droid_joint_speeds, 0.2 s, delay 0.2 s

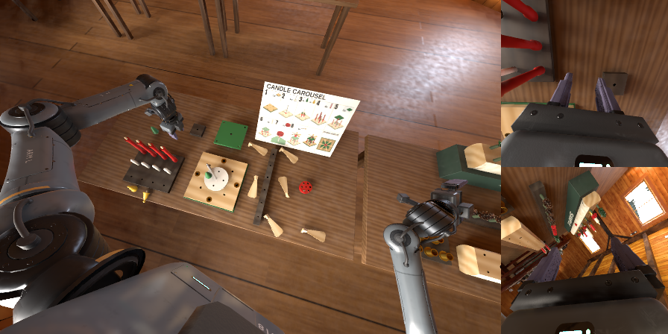R joints 18 42 -30 100 51 -60 54, 620 -486 307, 73 -61 -31, 68 56 48, 94. L joints 60 71 -80 80 -72 -17 14, 426 572 117, -1 18 -98, 99 11 1, 44. Torso joints 481. Base. Head 30 69. Camera 209 28 828, 31 18 -93, 50 -87 0

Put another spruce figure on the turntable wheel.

[0.00, 0.00, 0.00, 0.00, -0.01, 0.00, 0.00, 0.00, -0.13, 0.27, -0.13, 0.07, 0.49, -0.39, -0.70, 0.53, 0.000, 0.000, 0.000, 0.00, 0.00, 0.00]
